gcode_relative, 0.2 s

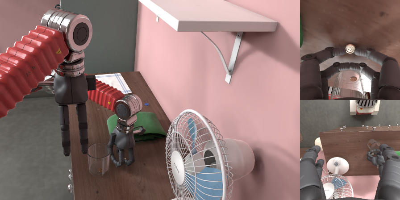R 473 -247 320, 0 0 -100, 0 100 0, 126, tips 18 -74 147, 18 74 147, -18 74 147, -18 -74 147. L 628 -61 6, -11 -4 -99, 27 -96 0, 16, tips 18 16 131, 18 -16 130, -18 -6 129, -18 6 129. Camera 462 -781 716, 30 81 -51, 95 -29 9

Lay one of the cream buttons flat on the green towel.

T2 G91 G1 X1.4 Y5.0 Z24.4 A0.0 B0.1 C6.9 S0.6
